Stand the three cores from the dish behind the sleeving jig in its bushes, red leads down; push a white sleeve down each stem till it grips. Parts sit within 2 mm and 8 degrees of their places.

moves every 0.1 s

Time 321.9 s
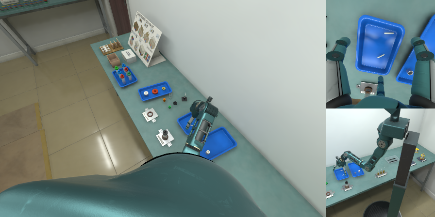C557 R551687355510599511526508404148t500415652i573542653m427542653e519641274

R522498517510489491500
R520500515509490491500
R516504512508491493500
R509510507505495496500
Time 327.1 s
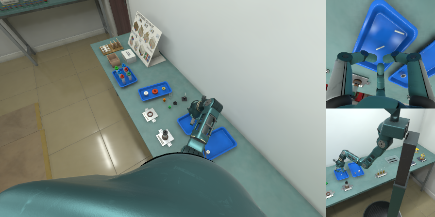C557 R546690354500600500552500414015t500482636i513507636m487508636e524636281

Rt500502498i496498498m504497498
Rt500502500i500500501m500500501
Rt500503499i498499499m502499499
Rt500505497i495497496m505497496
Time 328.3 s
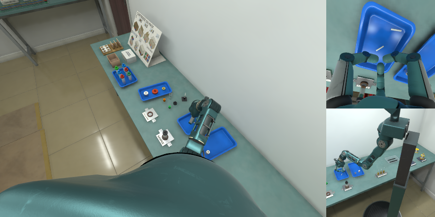C557 R547690354500600500534500406012t500486637i512507637m487507637e522637280

R502504501500518500500
R502506500500518500500
R501508500500517500500
R501507500501513499500
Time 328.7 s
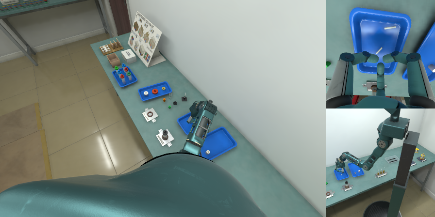C557 R548693355499600500508500400012t500486637i512507637m487507637e520639278

R501505500501509499500
R500503500500505500500
hold
hold
hold
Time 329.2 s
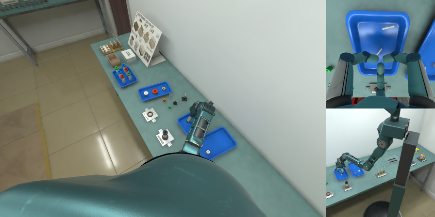C557 R548694355500600500502500400012t500486637i512507637m487507637e519639278

hold
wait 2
R500508499
R500516499
R500520499
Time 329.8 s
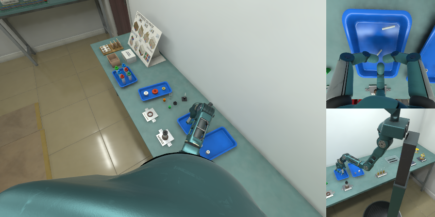C557 R548697354500600500502500400012t500486637i512507637m487507637e519639277

R500518500
R500514500
R500509500
R500504500
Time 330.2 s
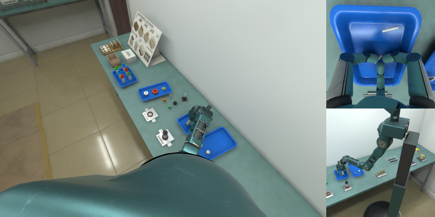C557 R548704354500600500502500400012t500486637i512507637m487507637e519639278

R500501500
hold
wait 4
Rt500506500i496497500m504497500
hold
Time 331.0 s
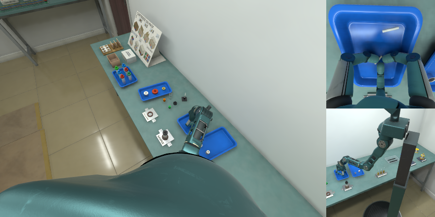C557 R548704354500600500502500400008t500489637i511506637m489506637e519639278

Ri495497500m505497500
Rt500500499i495497499m505497499
Rt500500499i494497499m506497499
Rt500502499i498499498m502499498
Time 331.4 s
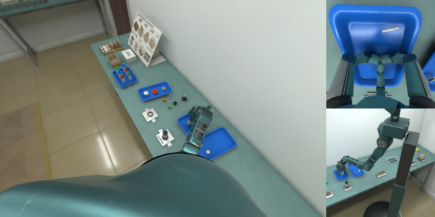C556 R548704354500600500502500400002t500489637i507504638m493504638e519639278

Rt500505498i497498496m503498496
Rt500506497i496498495m504498495
Rt500505497
hold
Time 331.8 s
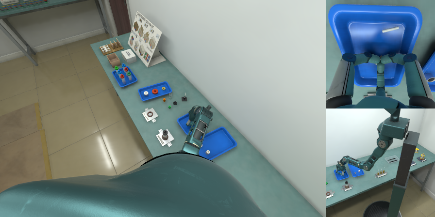C556 R548704354500600500502500400003t500489637i508505637m492505637e519639278

hold
hold
hold
hold
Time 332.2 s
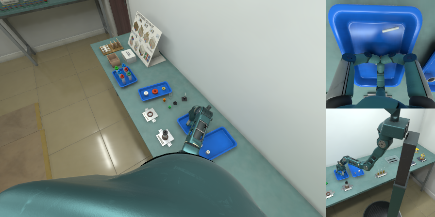C556 R548704354500600500502500400003t500489636i508505637m492505637e519639278

R500496500
R500491500
R500484500
R501478499500500499500
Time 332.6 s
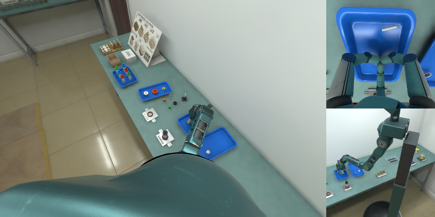C557 R548699354500600500502500400003t500489636i508505637m492505637e519639277

R508472494502497496500
R515470488505494493500
R520473483507492489500
R523477480507491487500
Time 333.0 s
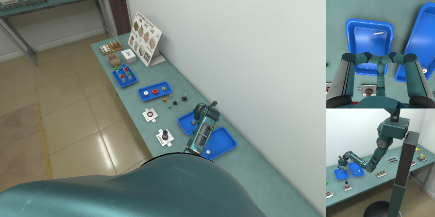C557 R555687349513599509512507401003t500489636i508505637m492505637e518642271

R525480479508490487500
R525482480508490486500
R524483480508491486500
R523483479508491486500
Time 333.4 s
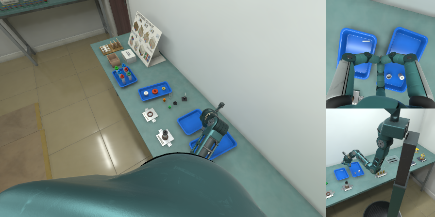C557 R566678340530592524528515405003t500489636i508505637m492505637e515645261

R523483478508491486500
R523482479508491485500
R523482479508491485500
R522483479507491485500
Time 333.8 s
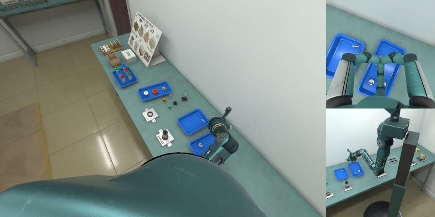C556 R577670331544580540545519413003t500489636i508505637m492505637e512647252

R521483479507491486500
R520484481507492487500
R515488485506494489500
R510492490504496492500
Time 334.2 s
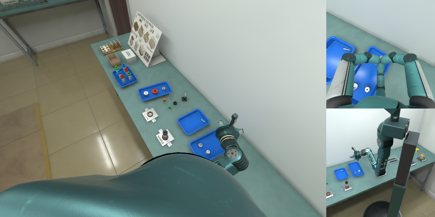C556 R584664325552568552556518419003t500489636i508505637m492505637e509647248

R505495495
hold
R501500501
hold
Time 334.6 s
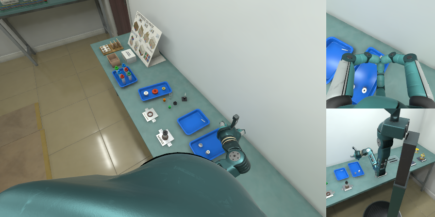C557 R585663324553566554558518421003t500489636i508505637m492505637e510647248

B499500500
B492500496
B480500490
B465500488
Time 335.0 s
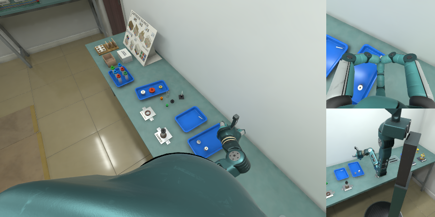C557 R585663323553566553558517420003t500489636i508505637m492505637e509647248

B453500489
B445500485
B442500482
B443499481
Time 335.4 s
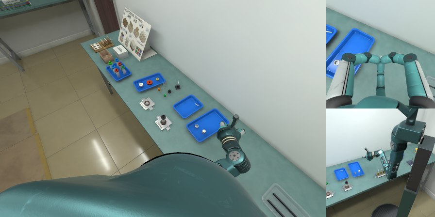C556 R585663324553566554558518421003t500489636i508505637m492505637e511647252

B449499481
B458499483
B470498488
B484498495
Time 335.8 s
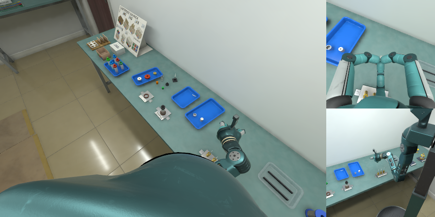C556 R585662324553565554558518421003t500489636i508505637m492505637e510647249

hold
hold
hold
R500500500
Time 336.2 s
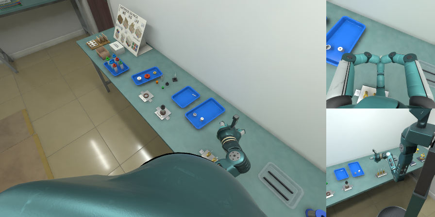C557 R585663323553566553558517420003t500489636i508505637m492505637e509647247

hold
hold
hold
hold
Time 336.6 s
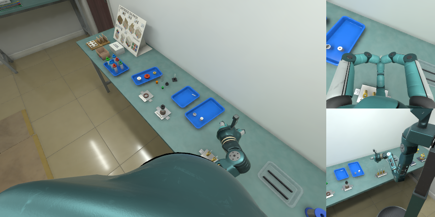C556 R585663324553566553558518421003t500489636i508505637m492505637e510647248

hold
R500500498 B500500500
R500497490502499497500
R500495480504498493500
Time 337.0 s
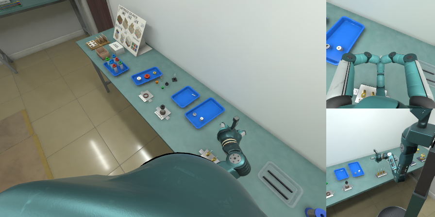C557 R585662321555563555559517421003t500489636i508505637m492505637e508647247

R499493468505497489500
R499492459507496486500
R497494456508496484500
R495497456508497483500
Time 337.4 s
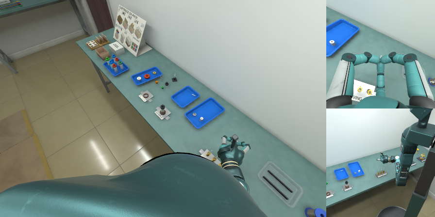C556 R584659304563544564567512427003t500489636i508505637m492505637e498647243

R491502459508497483500
R487508463509497484500
R482514470509498484500
R479520477509499484500
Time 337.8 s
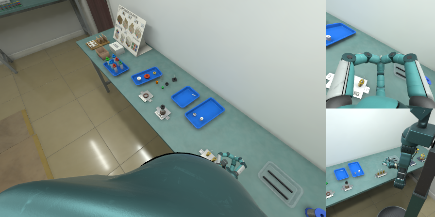C556 R578662289568518571572505430003t500489636i508505637m492505637e488646247

R481526487509499485500
R487530496508499487500
R497526504505500492500
R504518507502500497500
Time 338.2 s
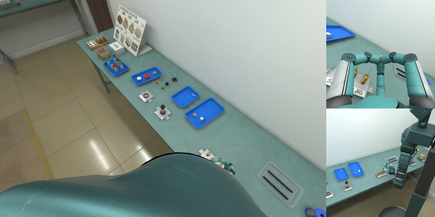C557 R574672288569500572572500431003t500489636i508505637m492505637e488646248

R504509506
hold
R500500500499500500500
hold
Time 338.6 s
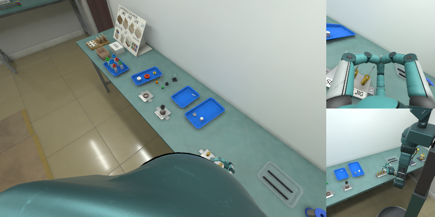C557 R575674289569500573573500431003t500489636i508505637m492505637e490646247

hold
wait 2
R500501500
R499503500501500499500
R500504500
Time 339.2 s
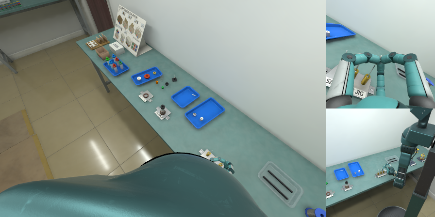C557 R575675289569499573573500431003t500489636i508505637m492505637e490646247

R500505500
R500505500
R500504500
R500502500
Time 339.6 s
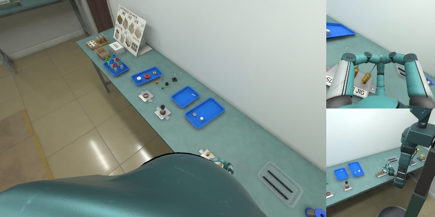C557 R575676289569499573573500431003t500489636i508505637m492505637e491647247

hold
hold
hold
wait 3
R500505500
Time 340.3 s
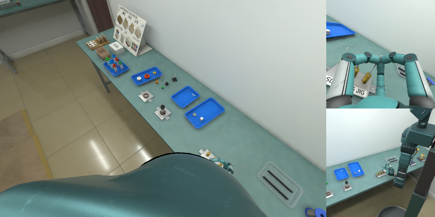C557 R575677289569499573573500431003t500489636i508505637m492505637e491647247

R501509499
R501513499
R500516500
R500515500
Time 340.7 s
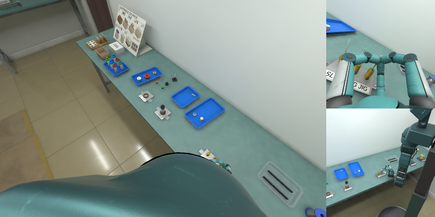C557 R575682289569499573573500431003t500489636i508505637m492505637e494647246

R500513500
R500510500
R500506500t500506497i494497495m506497495
R500503500
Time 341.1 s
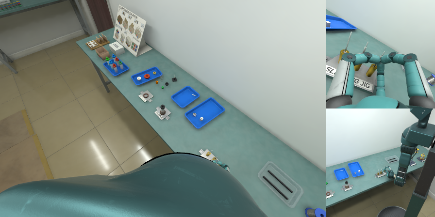C557 R575686289569498573573500431003t500489636i508505637m492505637e497647246

Rt500507496i493496494m507496494
R499500500
R499498500
R500497500
R500496500
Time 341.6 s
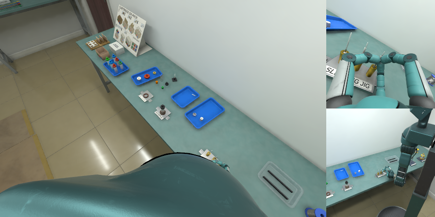C557 R575686289569499573573500431003t500489636i508504637m492504637e496647246

Rt500508496i492495493m508495493
hold
Rt500509495i490494492m510494492
hold
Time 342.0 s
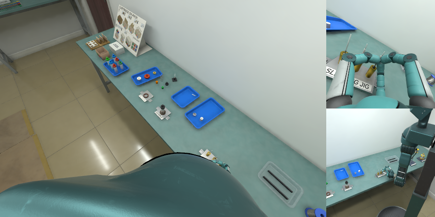C557 R575685289569499573573500431002t500489636i508504637m492504637e496647246

Rt500510494i489494490m511494490
Rt500508495i492495492m508495492
Rt500508496i493496493m507496493
hold
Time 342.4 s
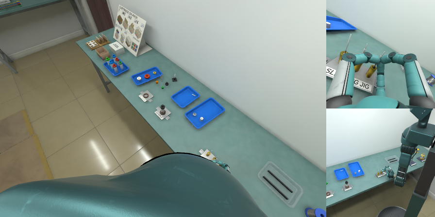C557 R575685289569499573573500431002t500489636i507504637m493504637e496647246

Rt500506497i495497495m505497495
Rt500505498i496498496m504498496
hold
hold
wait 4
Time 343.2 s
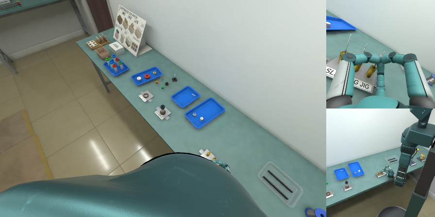C557 R575685289569499573573500431002t500489637i507504637m492504637e496647246

R500502500
R500504500
R500503500
hold
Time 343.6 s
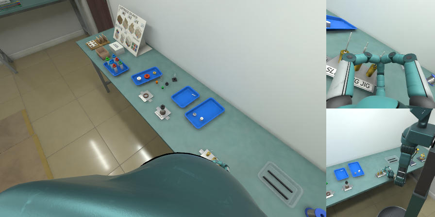C557 R575686289569499573573500431002t500489637i507504637m492504637e497647246

hold
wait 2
Rt500503498i498499497m502499497
Rt500499499i502501498m498501498
Rt500497500i505503499m495503499
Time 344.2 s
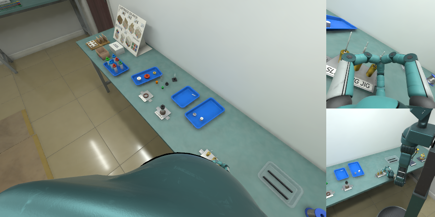C557 R575686289569499573573500431004t500488636i509505636m491505637e497647246

Rt500496501i505503500
R500501500m496502500
Rt500499500
hold
hold
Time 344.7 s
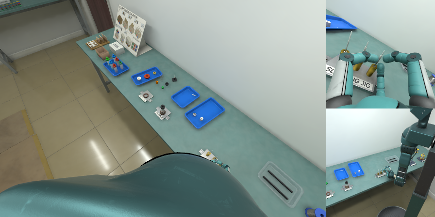C557 R575686289569499573573500431013t500485637i513507637m487508636e497647246

R495499494
R489498488m501500500
R484498485498500498500
R482497485496500495500
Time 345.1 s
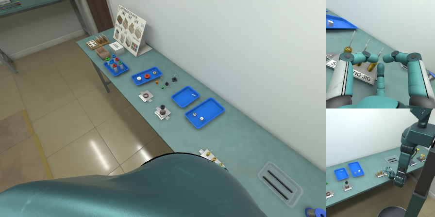C556 R571686284569499573573498431013t500485637i513508637m487507636e494647248

R484497488492500491500
R487497493489500487500
R489496497488499485500
R490495498488498485500
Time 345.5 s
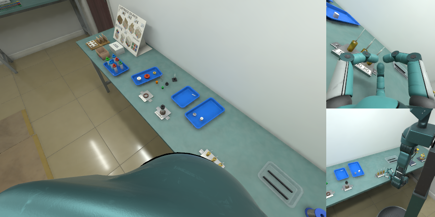C557 R566684281568498573571479433013t500485637i513508637m487507636e489646252

R490494499488498486500
R490493500488497486500
R491492501489496486500
R492492502489495486500
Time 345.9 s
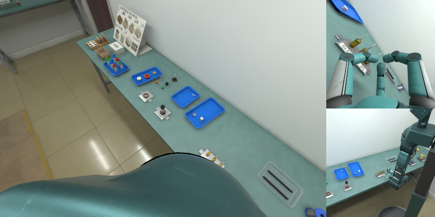C557 R561681281564496577565450443013t500485637i513508637m487507636e484645255

R493492503489494486500
R493491504489493486500
R494490504490493486500
R495490504490492486500
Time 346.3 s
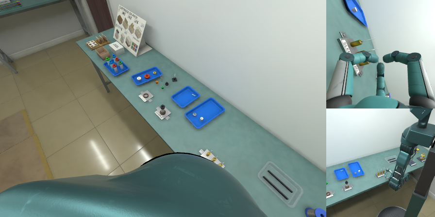C557 R557677282555497583557429460013t500485637i513508637m487507636e481644256

R495491505490492487500
R496490505490491487500
R498490505490491487500
R499490505490491487500
